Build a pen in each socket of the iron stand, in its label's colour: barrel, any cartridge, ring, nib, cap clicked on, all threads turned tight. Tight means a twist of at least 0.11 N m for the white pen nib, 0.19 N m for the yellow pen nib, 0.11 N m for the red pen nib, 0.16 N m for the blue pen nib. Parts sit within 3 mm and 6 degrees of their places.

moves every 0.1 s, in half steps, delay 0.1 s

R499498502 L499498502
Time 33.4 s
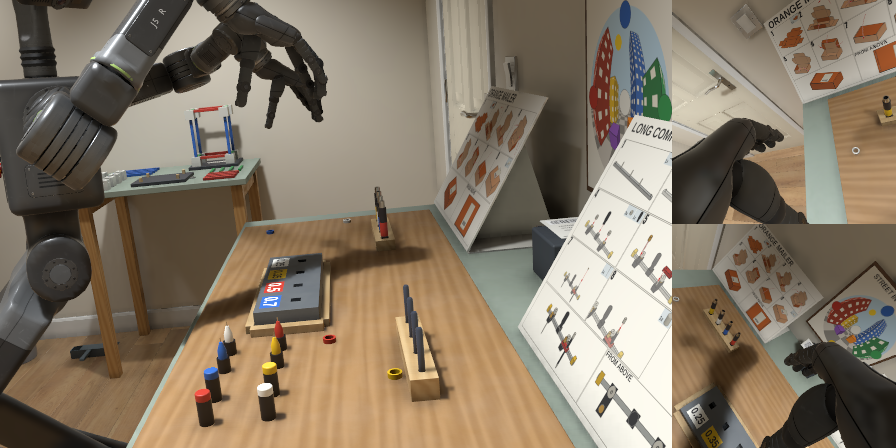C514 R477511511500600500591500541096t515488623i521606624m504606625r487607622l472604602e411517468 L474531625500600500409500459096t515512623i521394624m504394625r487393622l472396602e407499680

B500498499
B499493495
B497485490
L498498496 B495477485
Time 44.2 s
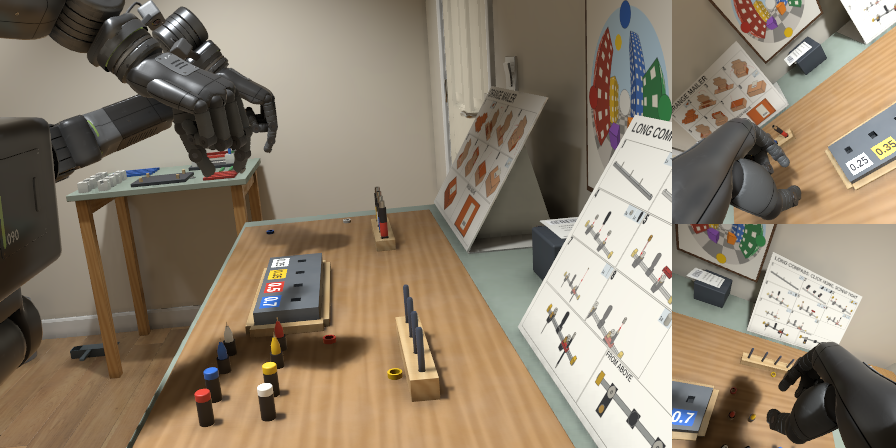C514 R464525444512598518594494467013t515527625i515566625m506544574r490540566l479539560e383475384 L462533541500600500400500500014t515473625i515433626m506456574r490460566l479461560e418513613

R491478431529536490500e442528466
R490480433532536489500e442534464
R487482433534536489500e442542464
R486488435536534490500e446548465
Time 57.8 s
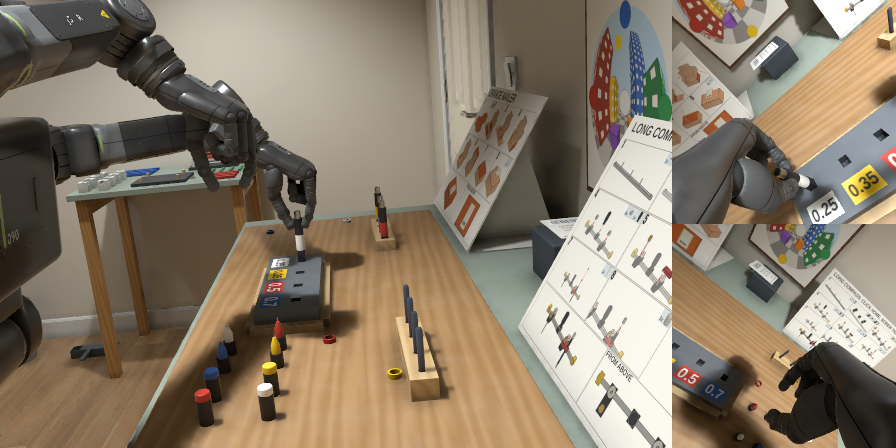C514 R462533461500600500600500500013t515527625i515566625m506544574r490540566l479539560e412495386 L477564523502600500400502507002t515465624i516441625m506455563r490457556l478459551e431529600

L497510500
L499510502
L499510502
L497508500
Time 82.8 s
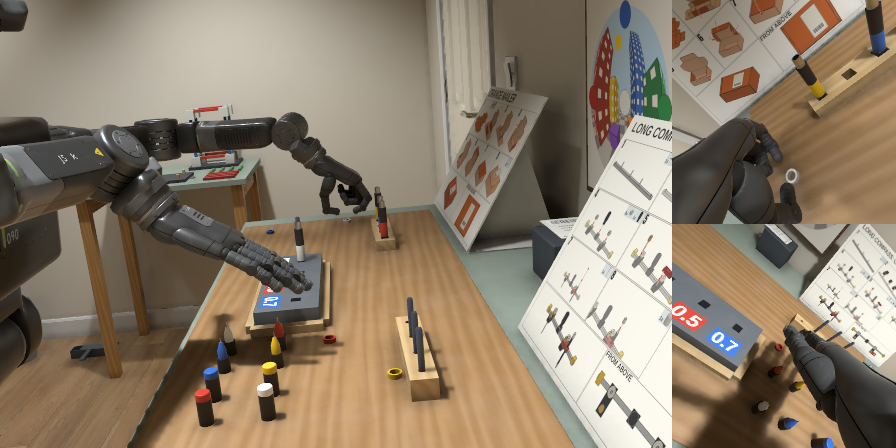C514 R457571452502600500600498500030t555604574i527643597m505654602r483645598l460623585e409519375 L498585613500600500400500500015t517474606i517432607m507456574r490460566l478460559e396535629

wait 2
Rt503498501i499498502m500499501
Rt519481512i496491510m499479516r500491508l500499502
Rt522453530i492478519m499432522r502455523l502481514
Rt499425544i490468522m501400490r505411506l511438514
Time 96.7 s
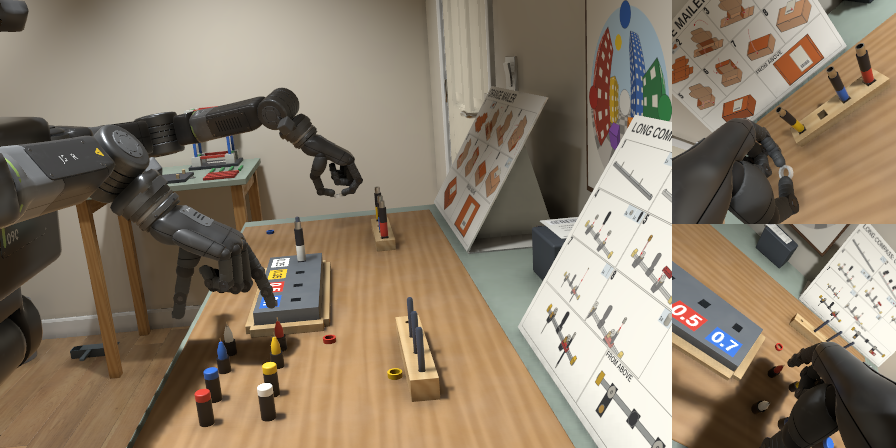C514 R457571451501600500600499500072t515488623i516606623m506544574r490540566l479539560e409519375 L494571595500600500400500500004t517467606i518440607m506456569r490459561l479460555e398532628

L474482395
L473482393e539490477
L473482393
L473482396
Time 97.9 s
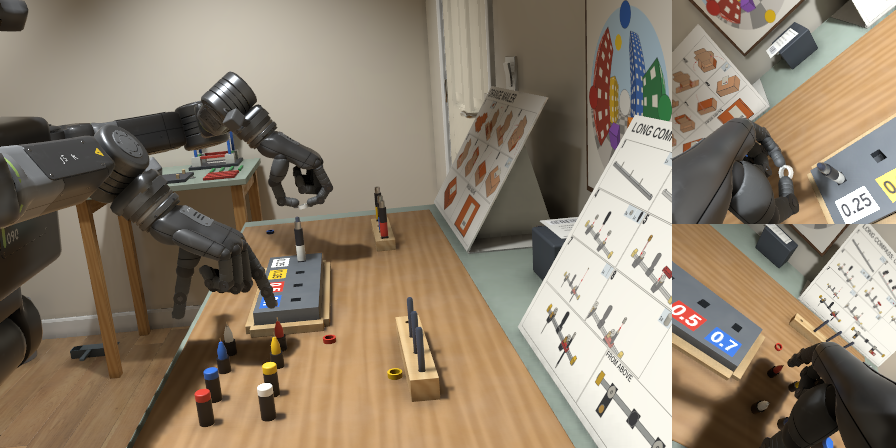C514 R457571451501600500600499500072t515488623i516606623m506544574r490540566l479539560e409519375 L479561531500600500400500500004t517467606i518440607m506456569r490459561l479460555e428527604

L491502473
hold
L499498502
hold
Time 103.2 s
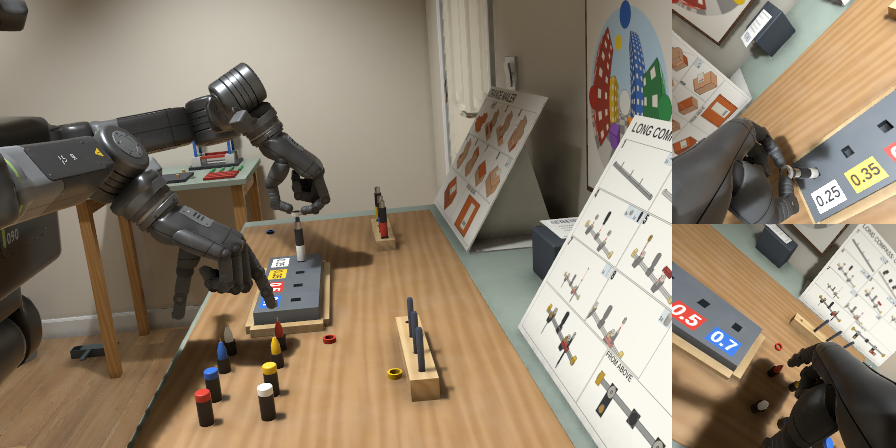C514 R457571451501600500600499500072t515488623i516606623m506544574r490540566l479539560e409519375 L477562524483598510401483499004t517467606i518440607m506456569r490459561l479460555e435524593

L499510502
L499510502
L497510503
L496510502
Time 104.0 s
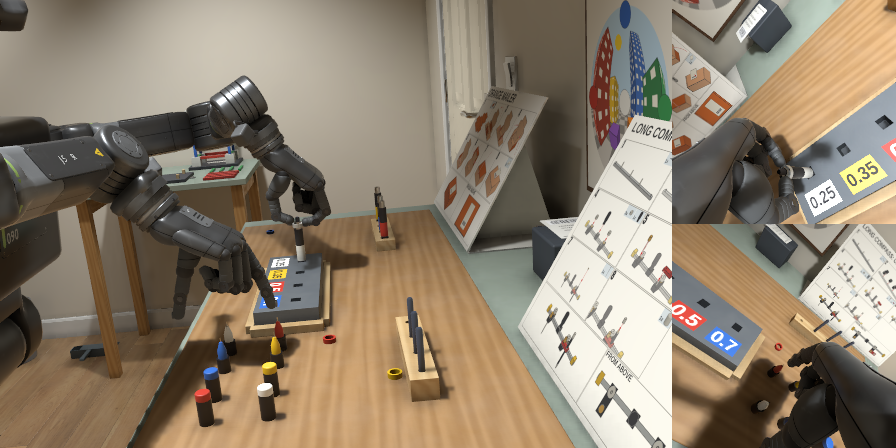C514 R457571451501600500600499500072t515488623i516606623m506544574r490540566l479539560e409519375 L477567524483598510401483499004t517467606i518440607m506456569r490459561l479460555e435527593

hold
hold
hold
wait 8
Lt501498500i500502500r499499499
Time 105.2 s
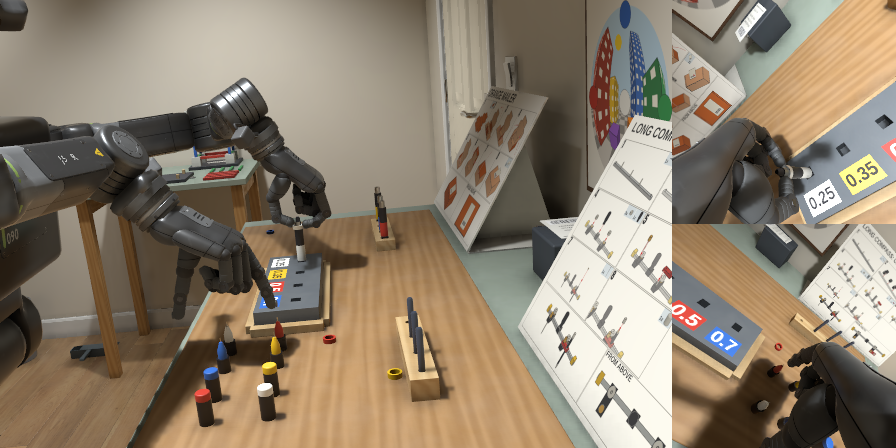C514 R457571451501600500600499500072t515488623i516606623m506544574r490540566l479539560e409519375 L477567524483598510401483499004t517467606i518440607m506456569r490459561l479460555e435527593

hold
hold
hold
hold
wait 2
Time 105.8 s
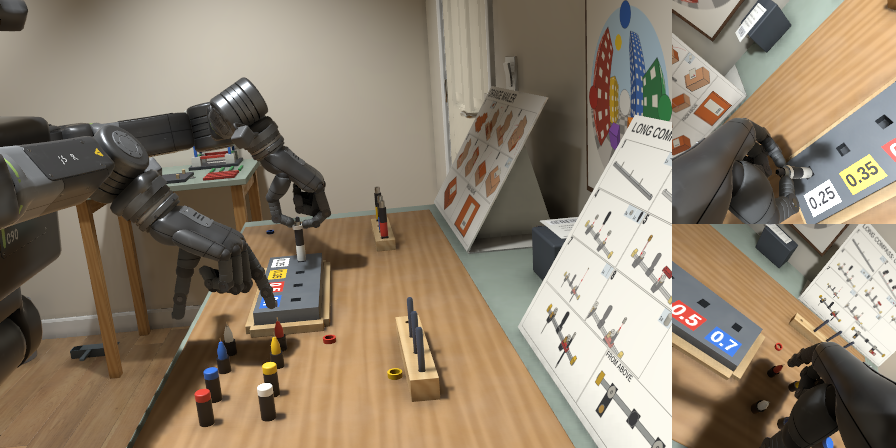C514 R457571451501600500600499500072t515488623i516606623m506544574r490540566l479539560e409519375 L477567524483598510401483499004t518467607i518440608m506456569r490459561l479460555e435527593

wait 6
Rt500505501i500496501
Rt500511501i500486502 Lt500499500i500501500
Rt500516501i500482502 Lt500501500i500499500
Rt500513501i500485501
Rt499512500i499488500 Lt500502500i500498500
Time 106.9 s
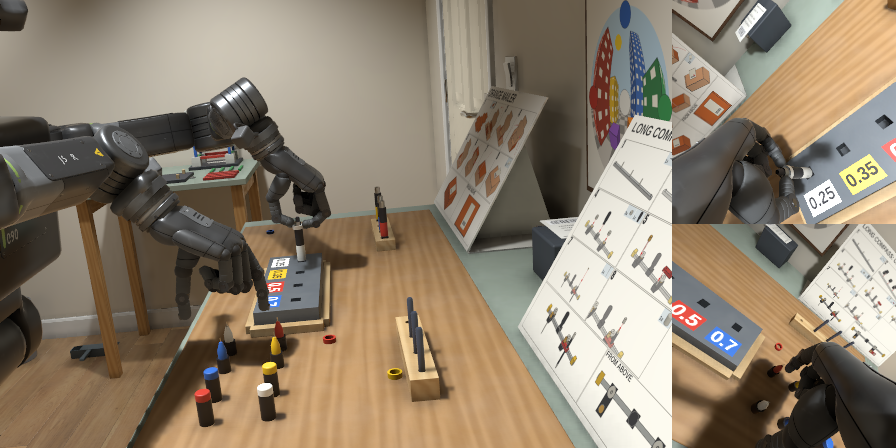C514 R457571451501600500600499500054t515499624i516593625m506544574r490540566l479539560e409519375 L477567524483598510401483499004t518468607i518440608m506456569r490459561l479460555e435527593

Rt499513500i499489500 Lt500503500i500497500
Rt500512500i500489500 Lt500505500i499495500m500500501r500500501
Rt500511500i500488500 Lt500505500i499494500m500500503r500500502l500500502
Rt500509500i500489500 Lm500500504l500501503
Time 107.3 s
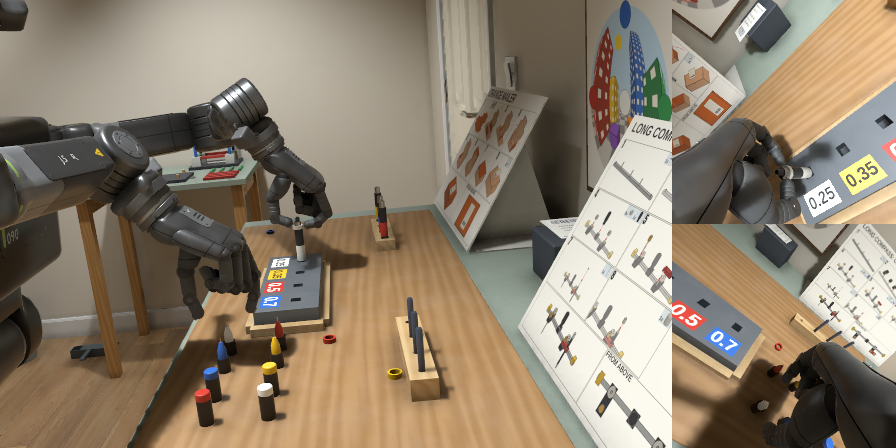C514 R457571451501600500600499500031t515514625i515578626m506544574r490540566l479539560e409519375 L477567524483598510401483499010t518471606i518437608m506456569r490459561l479460555e435527593

Rt500509500i500494500 Lm500500504r500500502
Rt500501499i500496499 Lr500500502l501501502
Rt501500500i500498500 Lr500500502
Rt501500500i500499500 Lt499500500m500500501l500500501
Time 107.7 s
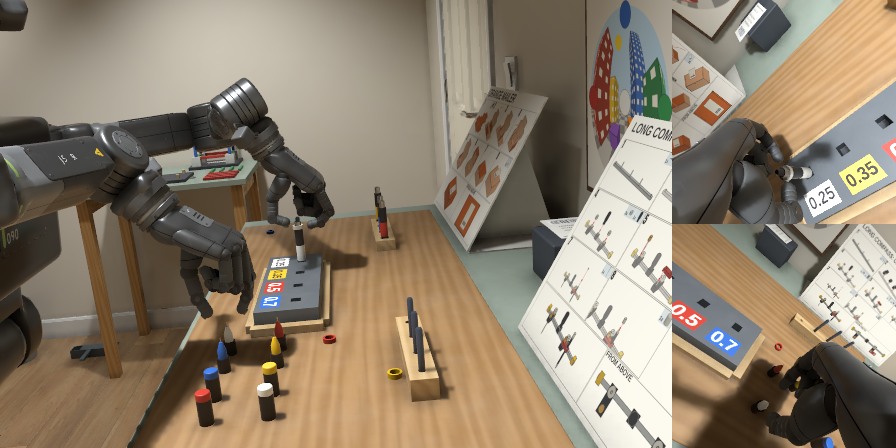C514 R457571451501600500600499500017t515523624i515567625m506543574r490540566l479539560e409519375 L477567524483598510401483499015t518474607i517432608m506456573r490459564l479461558e435527593

Rt500505499i500496499m500500499r500500499l500500499 Lr500501501l500500501
Rt500501500i500499500r500500499 L497498503r500501501
R499506502t500501500i500499500m500500501r500500501l501500500 L504494527500500497500
R497516503t500504499i500496499m500500499r500500499l501501499 L514490560498500496500e472496547
R497516503499500502500t500500501i500501500m500500499r500501500l501500500 L521486589497500495500e456498570
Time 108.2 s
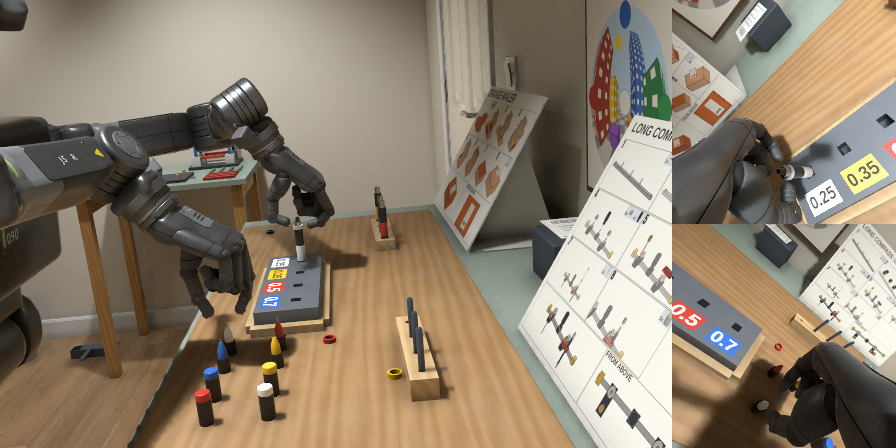C514 R457572451501600500600499500015t515525624i515566625m506543574r490540565l479539559e409519375 L478567525484598510401484499015t517474606i517432608m506456574r490460566l478461560e435527594

Rt500501500m500500501r500500501l500500501 L526484608497500495500e446500577
Rr500500501 L529484613495500493500e441504573
Rm500500501 L534484614495500493500e442506566
L536486611495500493500e446504554
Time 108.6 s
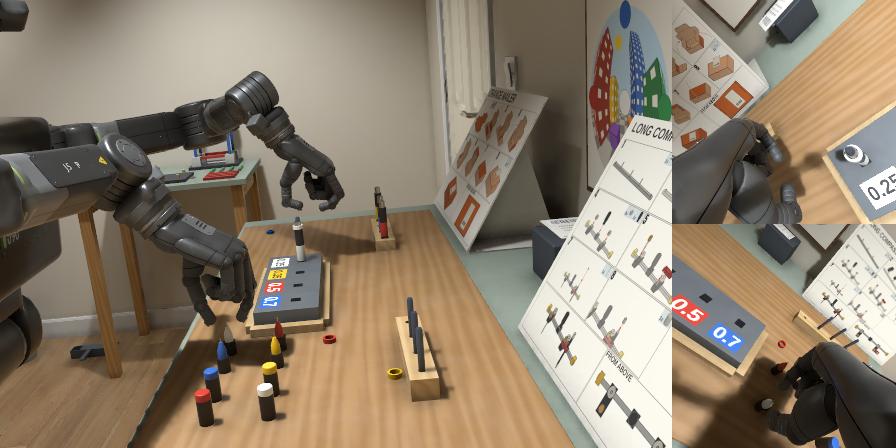C514 R457574451501600500600499500013t515527624i515566625m506543574r490540566l479539560e409520375 L483564545488599508401488499015t517474606i517432608m506456574r490460566l478461560e424527609

L543484609496500492500e451502545
L547482607496500492500
L551484605498500493500
L555484603498500493500
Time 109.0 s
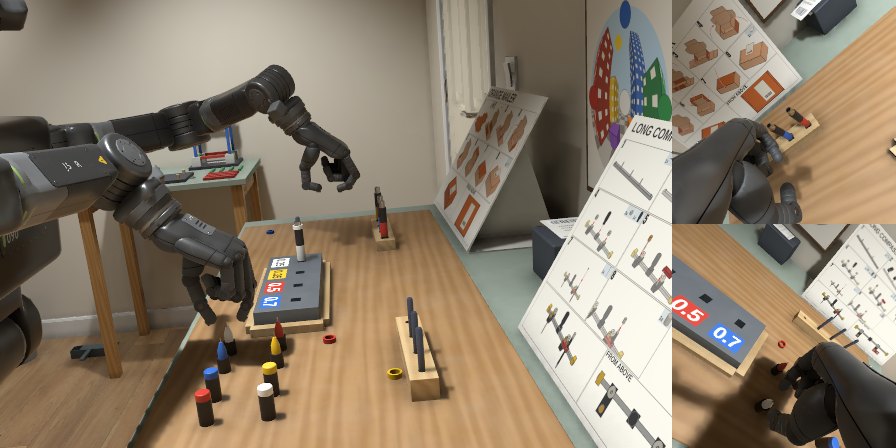C514 R457574451501600500600499500013t515527624i515567625m506543574r490540566l479539560e409520375 L492562568492600504400492500015t517474606i517432608m506456574r490460566l478461560e414528618

L559484599496500492500
L562484596496500492500
L564482593496500492500
L557484582497500495500
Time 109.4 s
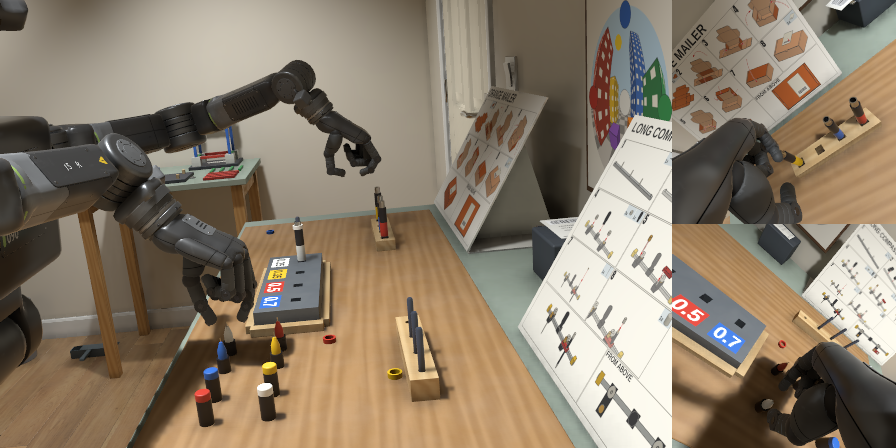C514 R457574451501600500600499500013t515527624i515567625m506543574r490540566l479539560e409520375 L504559589497600502400497500015t517474606i517432608m506456574r490460566l478461560e412529620

L547488566498500496500
L530490539e516492487
L512494514e504494495
Le500496500
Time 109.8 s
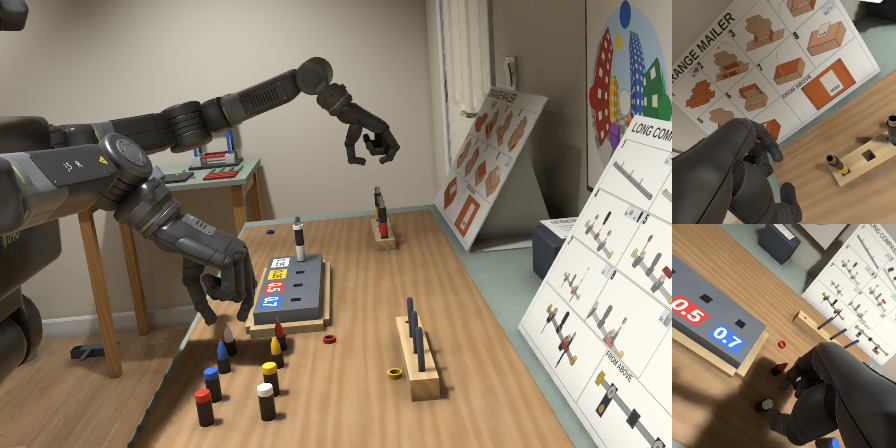C514 R457574452501600500600499500013t515527624i515567625m506543574r490540566l479539560e409520375 L514557603499600500400499500015t517474606i517432608m506456574r490460566l478461560e416528617

hold
hold
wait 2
L498496496
R499500502
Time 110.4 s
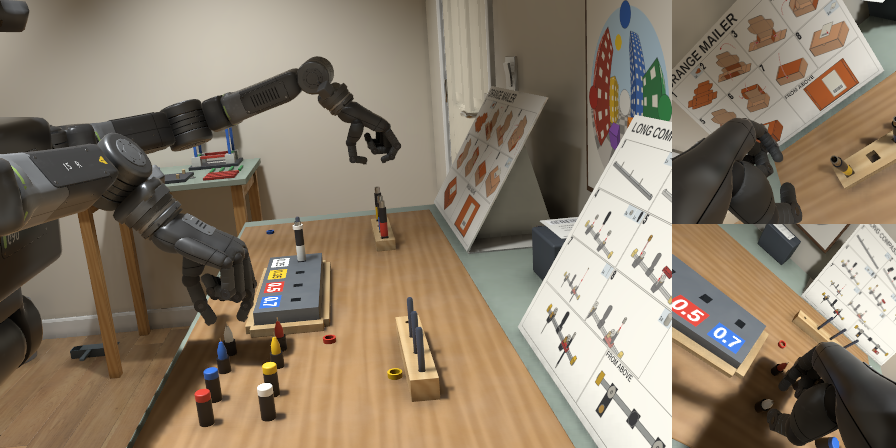C514 R457574451501600500600499500013t515527624i515567625m506543574r490540566l479539560e409520375 L515557603500600500400500500015t517474606i517432608m506456574r490460566l478461560e416527617

hold
L498496499
hold
hold
hold
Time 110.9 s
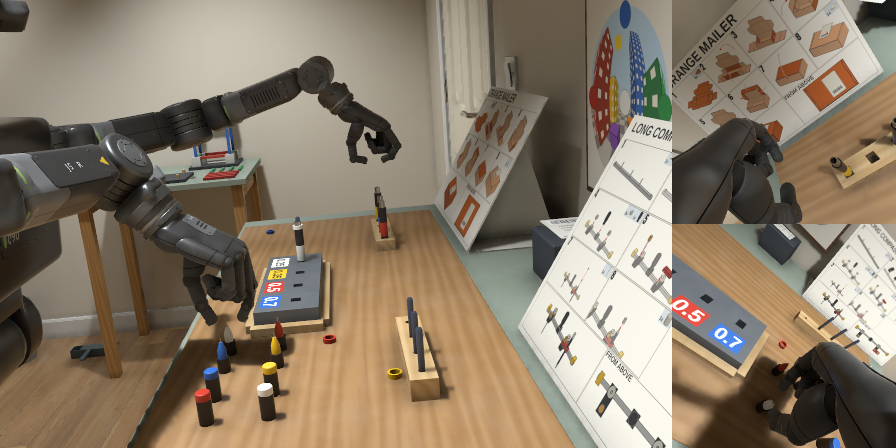C514 R457574452501600500600499500013t515527624i515567625m506543574r490540566l479539560e410520375 L515556603500600500400500500015t517474606i517432608m506456574r490460566l478461560e416527617

Lt501504506i499494508
Lt501515515i498482516
Lt501528517i498470515
Lt498531510i499471506
Lt498522502
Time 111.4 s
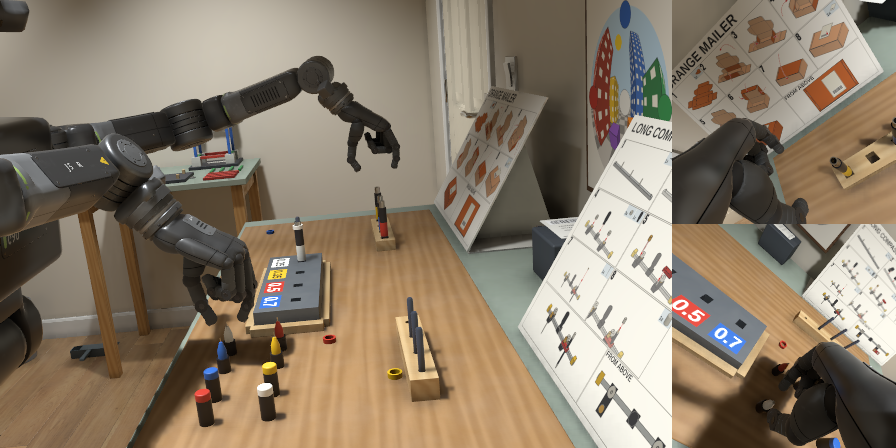C514 R457574452501600500600499500013t515527624i515567625m506543574r490540566l479539560e410520375 L515556603500600500400500500050t518496624i515406625m506456574r490460566l478461560e416527617

Lt498511498i501493499
hold
hold
R497522497
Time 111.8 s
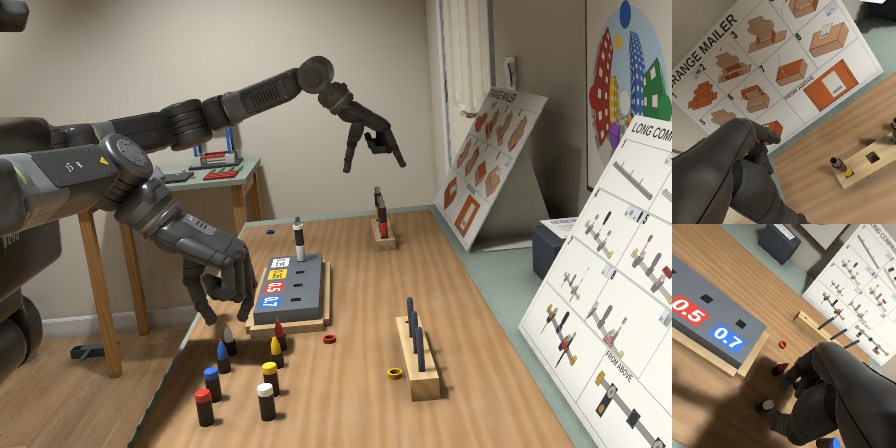C514 R457574452501600500600499500013t515527624i515567625m506543574r490540566l479539560e410520375 L515556603500600500400500500071t516512623i515395624m506456574r490460566l478461560e416527617

R497544497
R497548497
R497538500
R497522500
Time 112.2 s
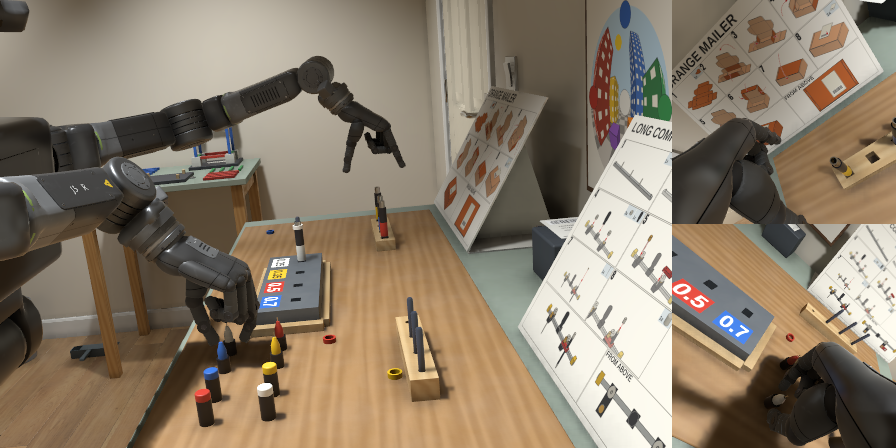C514 R457582451500600500600500500013t515527624i515567625m506543574r490540566l479539560e410524375 L515556603500600500400500500071t516512623i515396624m506456574r490460566l478461560e416527617

hold
hold
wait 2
Rt500504500i500496500
hold
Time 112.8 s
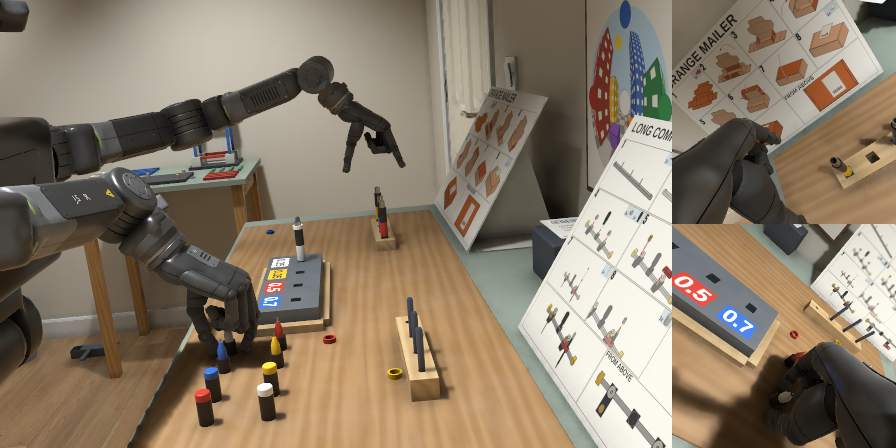C514 R457584452501600500600499500013t515527624i515567625m506543574r490540566l479539560e410525375 L515556603500600500400500500071t516512623i515396624m506456574r490460566l478461560e416527617

Ri500495500
Rt500503500i500495500
Rt499503500i500495500
Rt500503500i501495500
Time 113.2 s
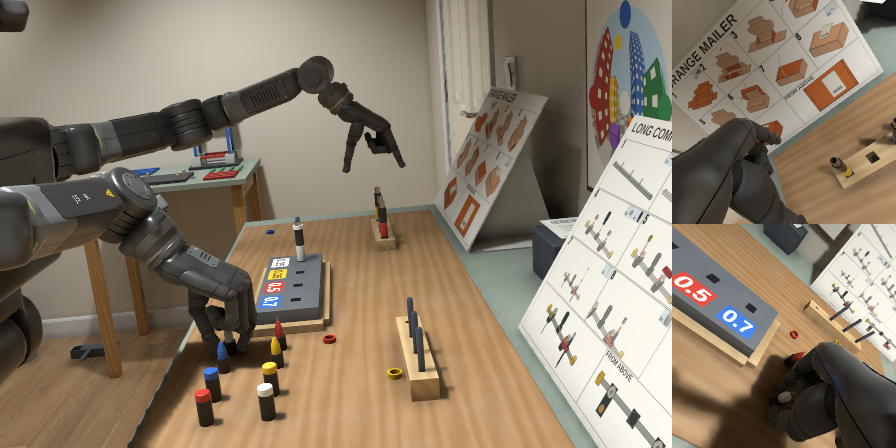C514 R457584452501600500600499500006t515531624i515561626m506543574r490540566l479539560e410525375 L515556603500600500400500500071t516512623i515396624m506456574r490460566l478461560e416527617

Rt500501500i500497499
Rt501506498i501494497m500500498r500500498l500500498
R500482500500494500500t501507498i501494498m500500497r500500497l501500497
R500454503500484500500t501508498i501493498m500500497r500500497
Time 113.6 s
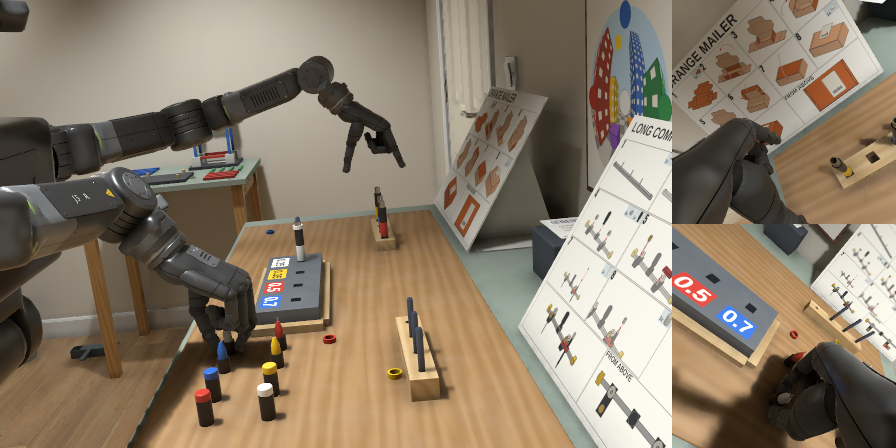C514 R457584452501600500600499501004t515532624i516559625m506543573r490540565l479539559e410525375 L515556603500600500400500500071t516512623i515396624m506456574r490460566l478461560e416527617

R503434512501468498500m500500497r500500497l501500497e479466491
R506434531500448500500m500500497r500500497
R512442546500436500500m500500497r500500497l500500498
R516456559502432501500m500500497r500500497l500501498
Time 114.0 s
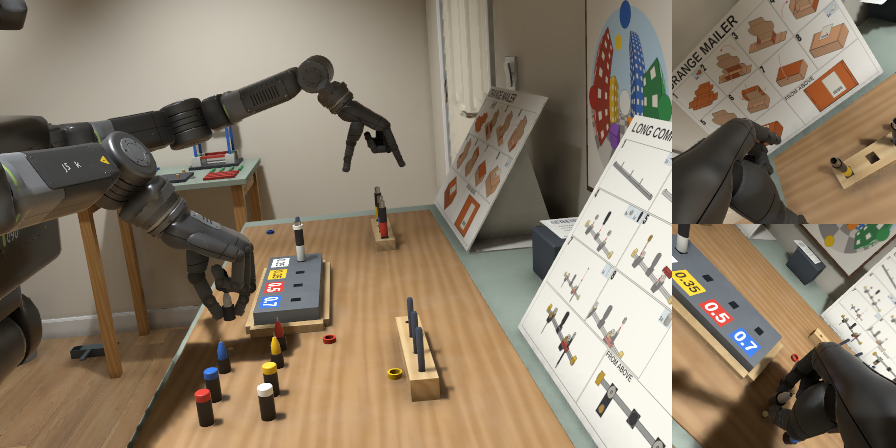C514 R458572456501600500596499528004t515532624i516559625m507544569r490540561l479539555e407520374 L514556603500600500400500500071t516512623i515396624m506456574r490460566l478461560e416527617

R520466567502430501500
R521474573501430498500m500500497r500501498l500501498
R519480572501430498500
R521482573501430498500
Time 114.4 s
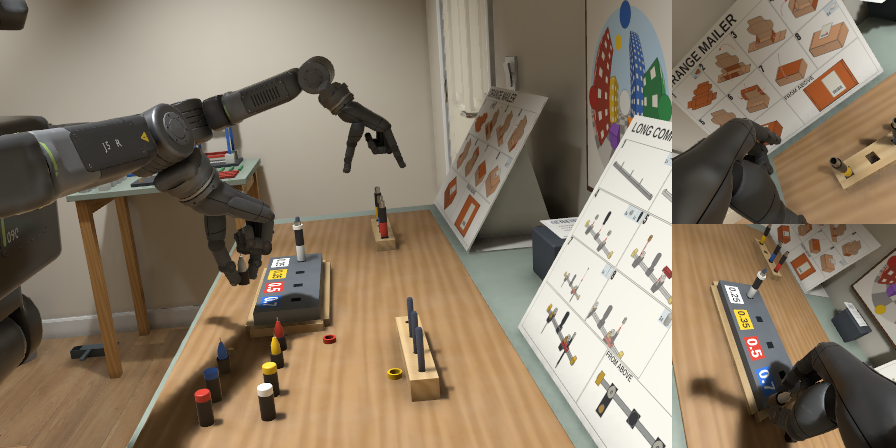C514 R462566470500600500572500570004t515532624i516559625m507544566r491541558l479540553e413518379 L515557603500600500400500500071t516512623i516396624m506456574r490460566l478461560e416527617

R521484573500432500500m500501499r499501499l500501499e559498555
R521484573500432500500
R521482573501430498500
R519482572501430498500
